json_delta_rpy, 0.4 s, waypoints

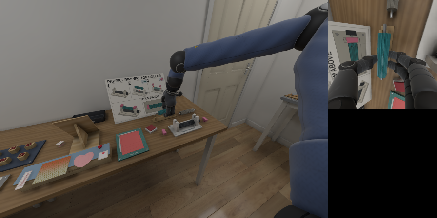R 750 -204 73, 39 6 -92, -91 -14 -40, 23, tips 0 -22 176, 15 23 177, -15 23 177. Base. Head -15 31. Camera 142 -28 473, 82 -22 -52, -26 -96 0

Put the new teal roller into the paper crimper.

{"arm": {"position": {"x": -97.4, "y": -72.5, "z": 41.8}, "rotation": {"roll": -0.1, "pitch": 0.1, "yaw": 0.0}, "grip": 0.05, "thumb": {"thumb_x": 0.0, "thumb_y": 23.2, "thumb_z": -10.3}, "index": {"index_x": 0.0, "index_y": -19.3, "index_z": -6.7}, "middle": {"middle_x": 0.0, "middle_y": -18.4, "middle_z": -6.7}}}
